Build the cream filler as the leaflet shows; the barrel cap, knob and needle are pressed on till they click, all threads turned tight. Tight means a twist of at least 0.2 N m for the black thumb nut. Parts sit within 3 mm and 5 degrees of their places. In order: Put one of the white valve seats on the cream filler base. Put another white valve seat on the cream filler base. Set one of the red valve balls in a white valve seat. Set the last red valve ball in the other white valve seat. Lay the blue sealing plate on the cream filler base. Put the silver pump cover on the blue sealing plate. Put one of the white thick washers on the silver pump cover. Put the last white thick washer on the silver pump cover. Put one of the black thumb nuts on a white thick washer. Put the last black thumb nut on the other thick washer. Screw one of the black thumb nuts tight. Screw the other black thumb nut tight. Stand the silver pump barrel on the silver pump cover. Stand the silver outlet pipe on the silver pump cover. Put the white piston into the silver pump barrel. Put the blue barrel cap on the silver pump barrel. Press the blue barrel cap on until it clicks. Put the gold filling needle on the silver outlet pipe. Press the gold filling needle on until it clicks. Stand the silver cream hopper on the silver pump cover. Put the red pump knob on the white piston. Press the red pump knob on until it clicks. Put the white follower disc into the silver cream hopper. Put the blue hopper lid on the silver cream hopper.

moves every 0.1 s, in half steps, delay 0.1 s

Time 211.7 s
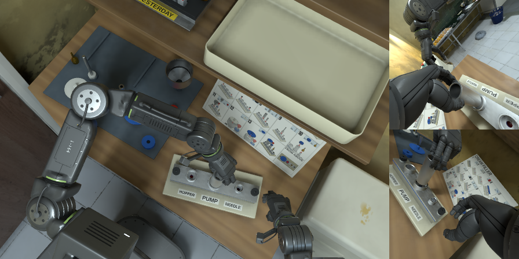C570 R570770289500600500494500600033t513517604i520562605m505562605r492534555l482532550e574731191 L533765313500600501422500563033t513482604i520437605m506437605r492465547l482465543e445711347

L496498497e502502499
hold
hold
hold
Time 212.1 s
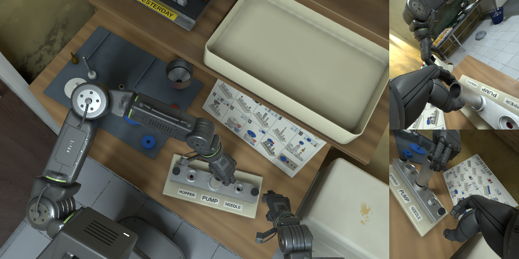C570 R570770289500600500494500600033t513517604i520562605m505562605r492534555l482532550e573732191 L533765312500600500422500563033t513482604i520437605m506437605r492465547l482465543e445711347

hold
hold
L495496503
hold
hold
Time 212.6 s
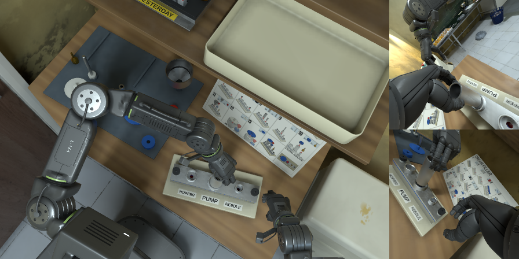C570 R570770289500600500494500600033t513517604i520562605m505562605r492534555l482532550e573732191 L533765313501600500422500563033t513482604i520437605m506437605r492465547l482465543e445711347

hold
hold
hold
hold
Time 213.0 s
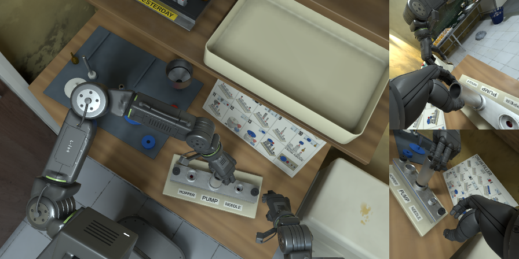C570 R570770289500600500494500600033t513517604i520562605m505562605r492534555l482532550e573732191 L533765313501600500422500563033t513482604i520437605m506437605r492465547l482465543e445711347

hold
L495504498502500499500
L495510498504500498500
L495514498
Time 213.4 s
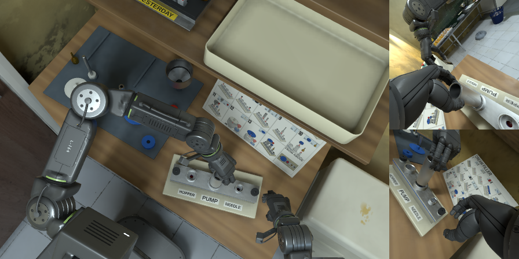C570 R570770289500600500494500600033t513517604i520562605m505562605r492534555l482532550e573732191 L533766313501600501422500563033t513482604i520437605m506437605r492465547l482465543e445711347

L496514497
L497518499
L497520499
L496522500
